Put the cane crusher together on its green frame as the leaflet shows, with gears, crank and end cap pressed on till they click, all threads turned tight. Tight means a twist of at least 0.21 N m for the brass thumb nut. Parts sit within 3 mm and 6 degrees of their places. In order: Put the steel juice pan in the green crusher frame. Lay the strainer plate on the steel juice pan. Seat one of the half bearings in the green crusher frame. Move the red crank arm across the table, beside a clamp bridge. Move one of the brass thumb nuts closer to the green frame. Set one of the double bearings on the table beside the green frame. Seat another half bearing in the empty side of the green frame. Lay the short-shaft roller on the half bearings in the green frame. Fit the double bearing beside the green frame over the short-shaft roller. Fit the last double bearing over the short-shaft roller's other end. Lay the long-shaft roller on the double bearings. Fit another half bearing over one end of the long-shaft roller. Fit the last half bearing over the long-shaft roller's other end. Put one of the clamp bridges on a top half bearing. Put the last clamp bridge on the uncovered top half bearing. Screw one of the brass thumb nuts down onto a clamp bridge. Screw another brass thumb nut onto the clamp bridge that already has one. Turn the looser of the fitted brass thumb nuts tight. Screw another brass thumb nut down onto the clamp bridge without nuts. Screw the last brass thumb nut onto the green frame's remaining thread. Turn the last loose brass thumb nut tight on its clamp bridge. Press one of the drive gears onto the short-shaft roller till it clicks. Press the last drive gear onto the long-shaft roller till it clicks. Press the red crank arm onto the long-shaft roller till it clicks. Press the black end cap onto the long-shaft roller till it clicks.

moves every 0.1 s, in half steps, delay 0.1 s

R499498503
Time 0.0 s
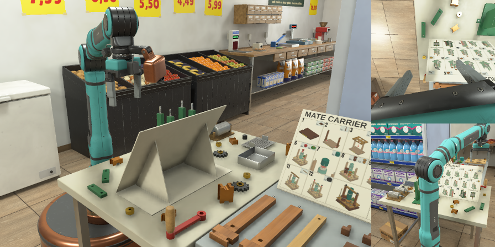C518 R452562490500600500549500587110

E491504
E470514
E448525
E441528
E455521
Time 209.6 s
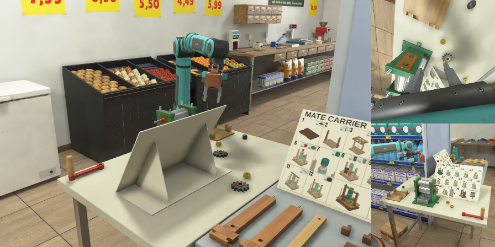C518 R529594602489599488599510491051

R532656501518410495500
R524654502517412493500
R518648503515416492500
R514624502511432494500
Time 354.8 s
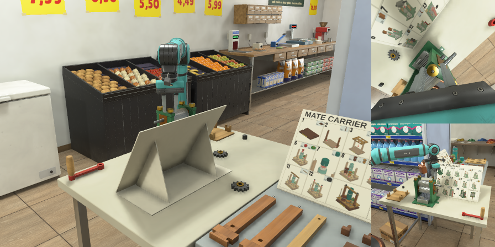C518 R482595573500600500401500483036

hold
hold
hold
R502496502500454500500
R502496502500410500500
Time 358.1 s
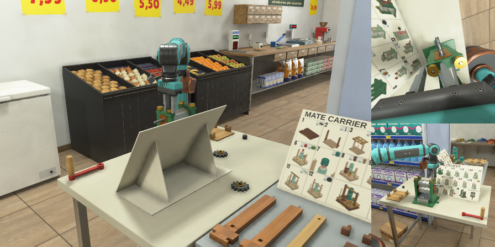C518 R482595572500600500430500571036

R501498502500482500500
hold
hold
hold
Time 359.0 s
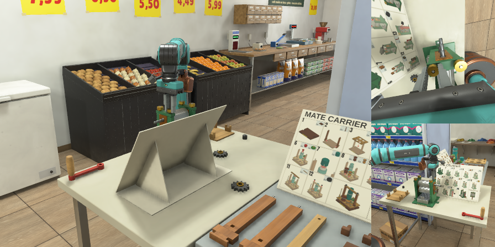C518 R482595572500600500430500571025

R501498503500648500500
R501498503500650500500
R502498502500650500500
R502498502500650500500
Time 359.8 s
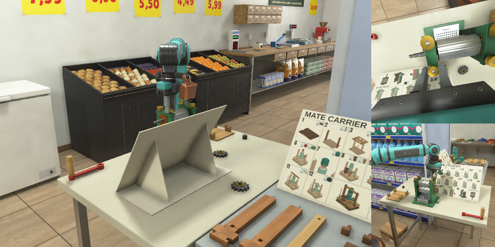C518 R482595573500600500572500569025

R502498501498650499500
R500498500498650499500
R500498500498650500500
R500498500498652500500
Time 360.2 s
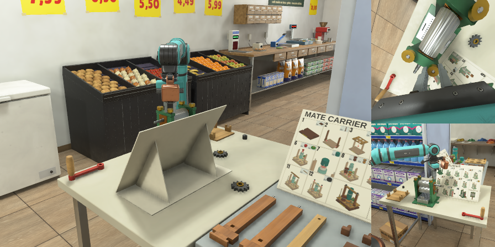C518 R482595573500600500600500496025

R500498500498652500500
R500498500498652501500
R500498500498650501500
R499498502499650502500
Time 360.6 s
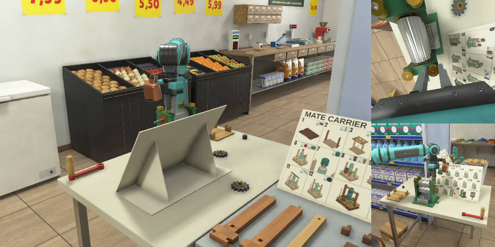C518 R483595573500600500565500424025

R499498502499650502500
R499498502500650500500
R500498502500650500500
R498498502500650500500
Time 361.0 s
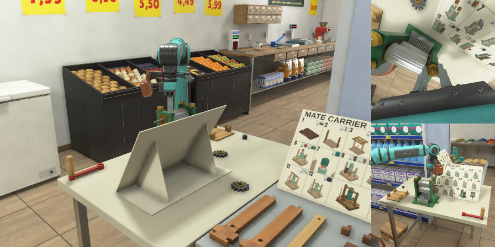C518 R483595573500600500491500400025

R499498502500650500500
R499498503500650500500
R500498503500632500500
R500498503500604500500
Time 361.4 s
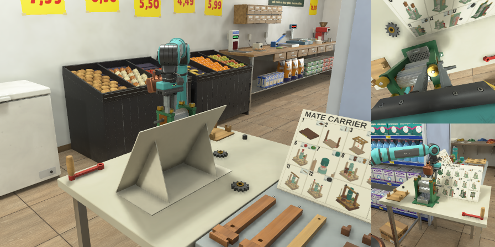C518 R483595572500600500422500438025

R501498503500568500500
R499498504500540500511
hold
hold
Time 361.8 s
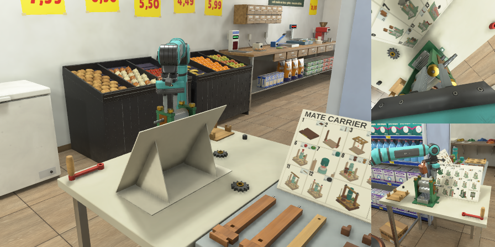C518 R482595572500600500402500480036

R502496502
hold
hold
hold
R502496502500492500500
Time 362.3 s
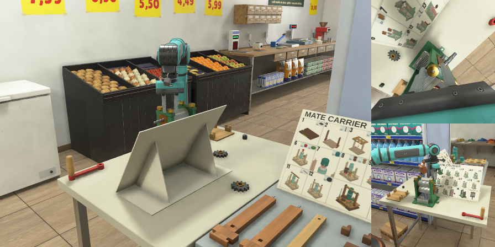C518 R482595572500600500401500483036

R502496502500456500500
R502496502500412500500
R501498504500376502500
R501498504499358502500
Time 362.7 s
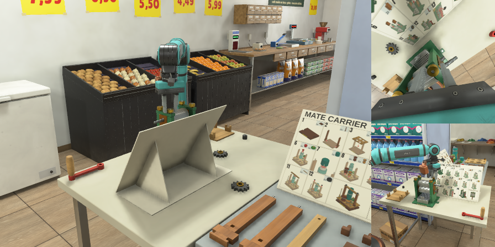C518 R482595572500600500409500459036

R501498503499352502500
R500496503500350500500
R501496502500350500500
R502496504500350500500
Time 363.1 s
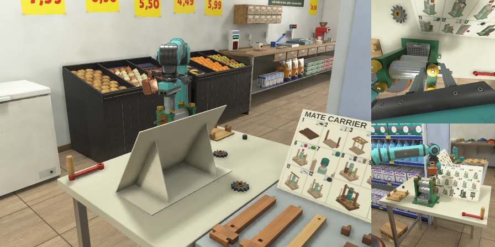C518 R482595572500600500465500406036

R501498504500350500500
R500498504500350500500
R500498502500350500500
R501496503500350500500
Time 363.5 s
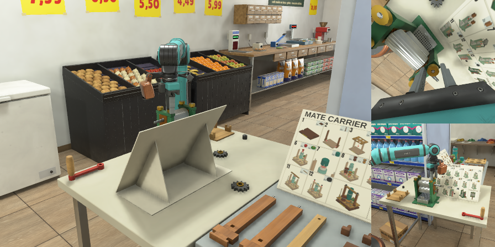C518 R482595573500600501544501410036

R501496503498350499500
R502496504499350499500
R501496504500350500500
R501498502498350501500
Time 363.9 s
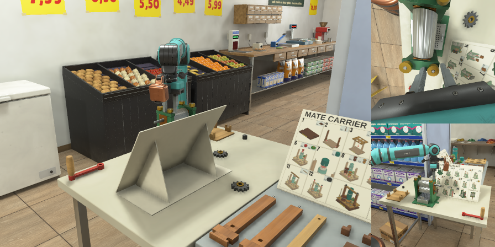C518 R482595573500600500595500469036

R500498502500350500500
R500498502500350500500
R502496502500350500500
R501496503500348500500
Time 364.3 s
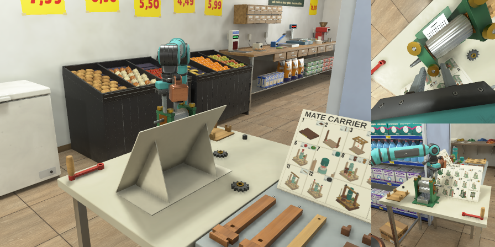C518 R482595572500600500588500548036

R501496503500348500500
R500496503500350500500
R501498502500350500500
R501498504500350500500
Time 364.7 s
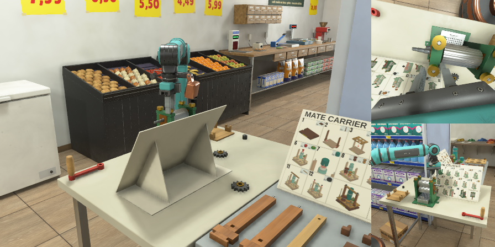C518 R482595572500600500526500597036

R501498504502350500500
R502496504502350500500
R501496502502368500500
R502496501500396500500
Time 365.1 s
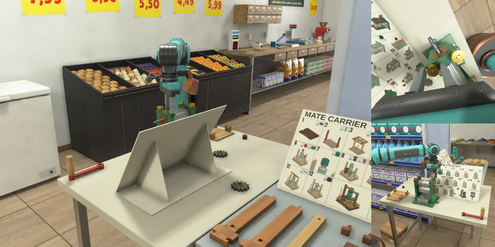C518 R482595573500600500448500585036

R502496501500432500500
R500498503500462500464
R500498503500482500500
hold
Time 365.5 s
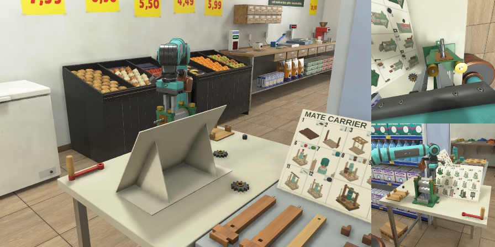C518 R482595572500600500420500560026

hold
hold
hold
R502498503500544500500
R502498503500590500500
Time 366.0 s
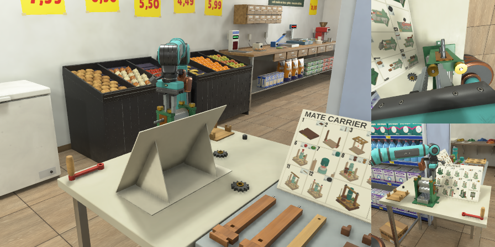C518 R482595572500600500419500558025

R502498503500628500500
R500498503500644500500
R501498503500648500500
R501498503500650500500
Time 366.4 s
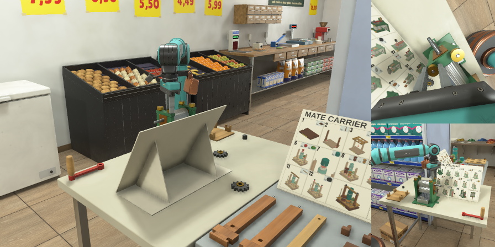C518 R482595573500600500470500595025

R502498502500650500500
R502498502500650500500
R500498502500650500500
R501498502500650500500
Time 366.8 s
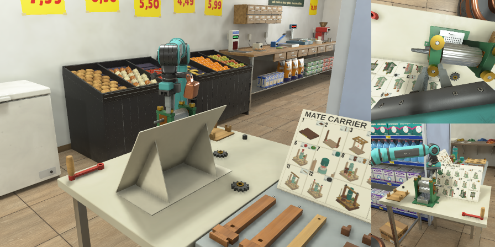C518 R482595573500600500548500588025

R501498502500650500500
R501498501500650500500
R502498501500650500500
R502498501500650500500
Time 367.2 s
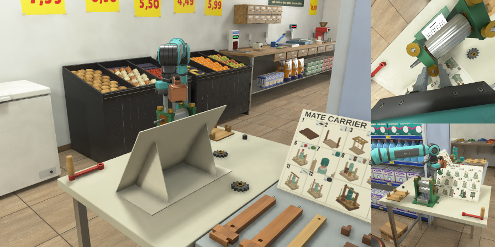C518 R482595573500600500597500526025

R500498500500652500500
R500498500500652500500
R500498500500650500500
R500498500498650501500
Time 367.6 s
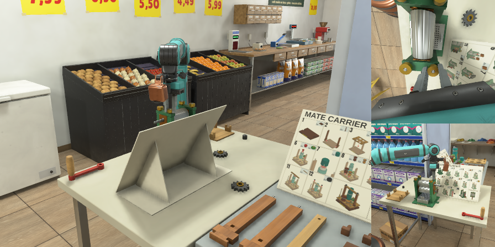C518 R483595573500600500590500456025

R500498500498650501500
R499498502499650502500
R499498502500650500500
R499498502500650500500
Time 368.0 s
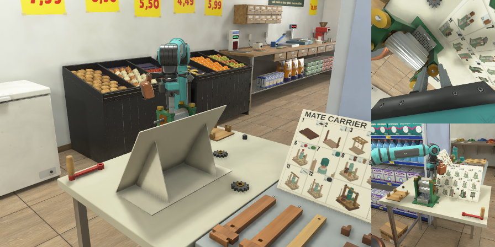C518 R483595573500600500521500402025

R500498502500650500500
R500498502500652500500
R499498502500652500500
R499498503500650500500
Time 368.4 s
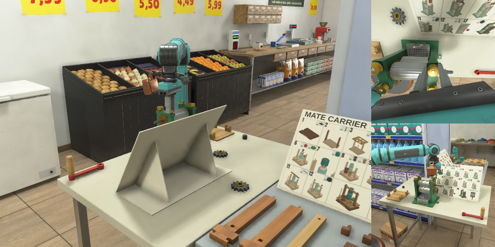C518 R483595572500600500444500417025

R500498503500632500500
R500498503500604500500
R501498503500568500500
R499498502500538500511
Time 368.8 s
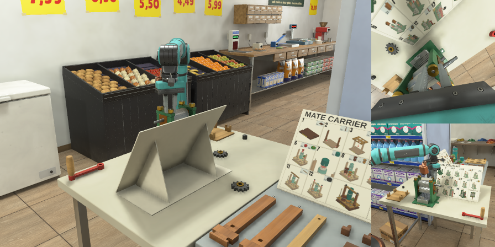C518 R483595572500600500404500472025

R499498504500518500500
hold
hold
R502496502
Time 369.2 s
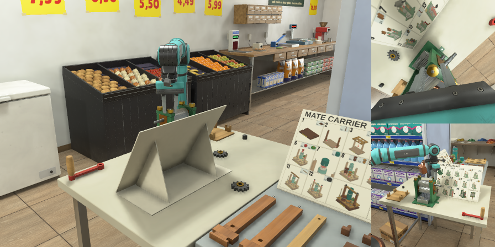C518 R482595572500600500401500483036

hold
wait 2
R501496504500494500500
R501496504500456500500
R502496502500412500500
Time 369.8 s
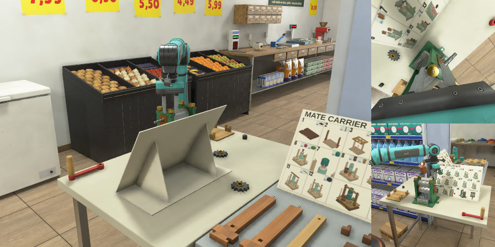C518 R482595572500600500402500482036

R502498502500376500500
R501498503499358502500
R501498503499352502500
R500496503499350502500
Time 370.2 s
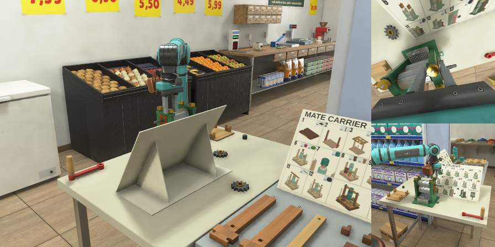C518 R482595572500600500431500428036

R500496503500350500500
R501496502500350500500
R501498504500350500500
R502498504500350500500
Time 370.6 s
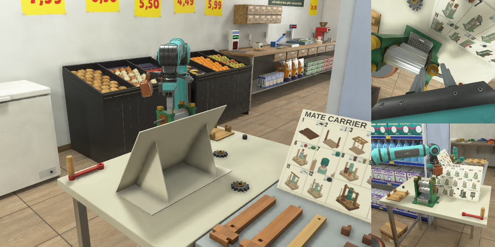C518 R482595572500600500505500400036

R501498504500350500500
R501496503500350500500
R501496503500350500500
R500496503500348500500
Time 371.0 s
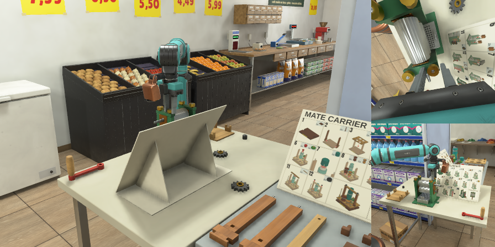C518 R482595572500600501575501434036

R500498503500348500500
R501498502499350498500
R500498502500350498500
R502496502500350500500
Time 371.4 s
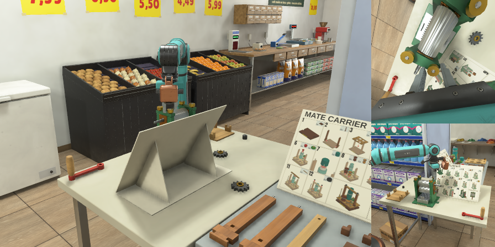C518 R482595572499600500600501500036

R501496504500350500500
R501496503500350500500
R501496503500350500500
R500496503500350500500
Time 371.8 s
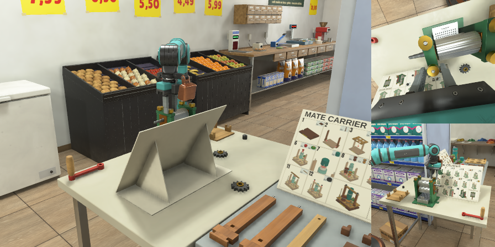C518 R482595573499600500562500579036

R501498502500350500500
R501498504500350500500
R500498502500350500500
R500496504502350500500
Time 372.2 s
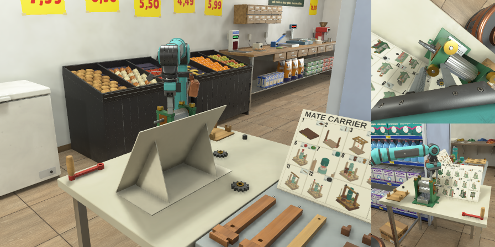C518 R482595572500600500486500599036

R501496502502368500500
R501496503502396501500
R502498501500432500500
R500498503500462500464
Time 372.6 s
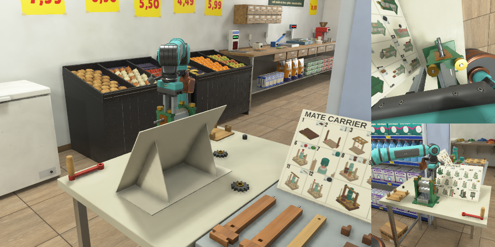C518 R482595572500600500426500568036

R501498504500482500500
R502496503
hold
hold
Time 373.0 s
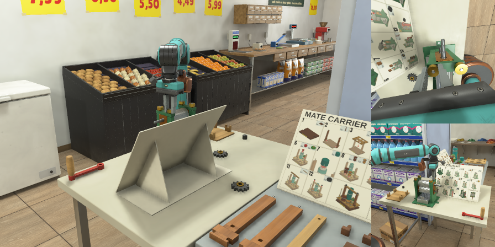C518 R482595572500600500419500558025

hold
R501496504500544500500
R501496504500590500500
R501496504500628500500
R501496504500644500500
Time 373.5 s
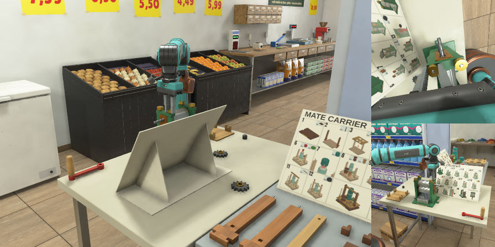C518 R482595572500600500436500577025

R501496503500650500500
R501496503500650500500
R502496502500650500500
R502496502500650500500
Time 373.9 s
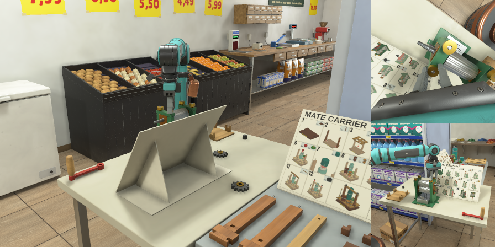C518 R482595573500600500510500600025

R502496502500650500500
R503496501498650501500
R501496502498650501500
R501496501500650500500
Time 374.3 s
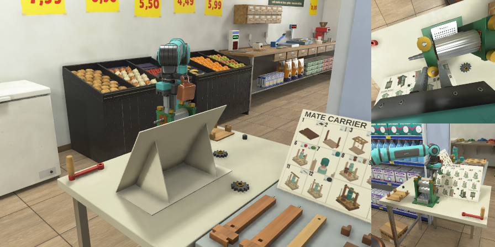C518 R482595573500600500579500562025

R502496501500652500500
R500496500500652500500
R500496500498652500500
R500496500498650500500
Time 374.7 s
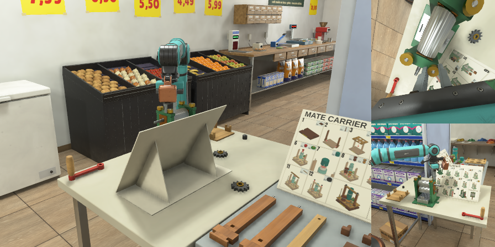C518 R483596573500600500599500485025

R500496500498650500500
R500496500498650501500
R500496500498650501500
R499496502499652502500
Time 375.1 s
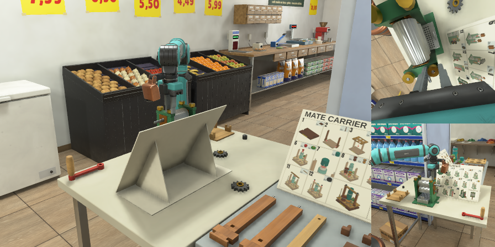C518 R483596573500600500558500418025

R499496502499652502500
R499496502500652500500
R498496502500650500500
R498496502500652500500
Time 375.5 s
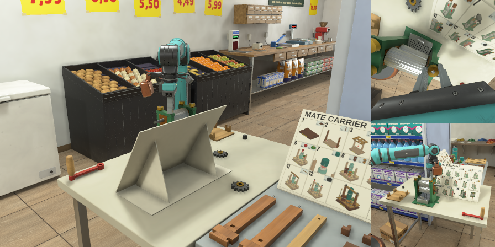C518 R483596573500600500491500400025

R499496502500652500500
R499496503500652500500
R500496503500634500500
R499496504500604500500
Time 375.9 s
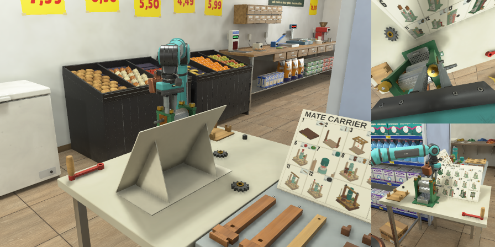C518 R483596572500600500416500446025

R500496504500570500500
R499496504500542500500
hold
hold
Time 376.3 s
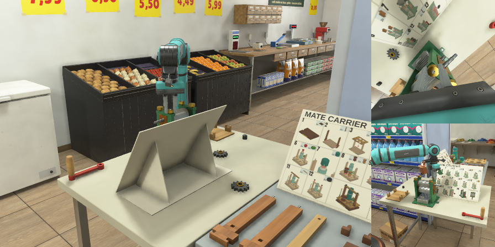C518 R483596572500600500402500480025

hold
hold
R499496504500502500511
hold
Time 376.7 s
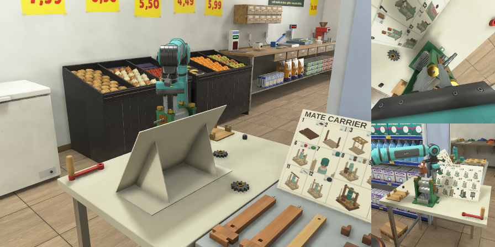C518 R483596572500600500402500483025

hold
hold
R502496502500498500500
R502494502500488500500
R502490502500470500500
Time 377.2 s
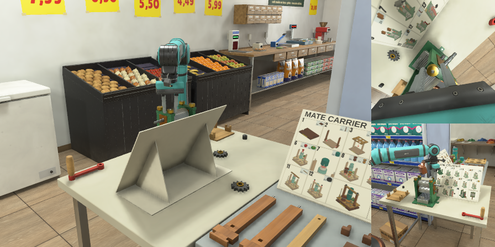C518 R482595573500600500401500483036

R502484502500440500500
R502476502500412500500
R501472502500390500500
R501470503500380500500
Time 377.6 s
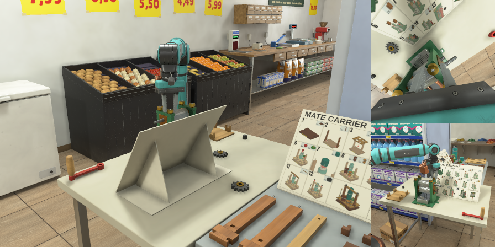C518 R482594572500600500409500459036

R498472506499376502500
R495476509499376501500
R487484516498376501500
R480490522500374500500
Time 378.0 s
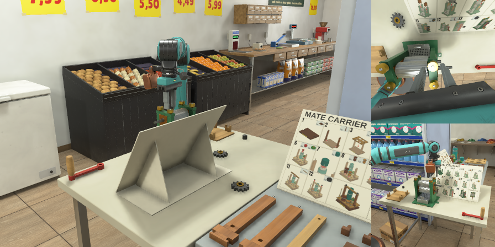C518 R482590573500600500452500412036

R476494527500374500500
R474496529500372500500
R474496530500372500500
R475496528500372500500
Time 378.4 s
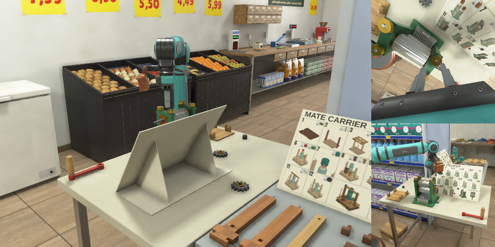C518 R479589576500600500518500402036

R474498529499372502500
R474498529499372502500
R473496529499372502500
R474496528500374500500
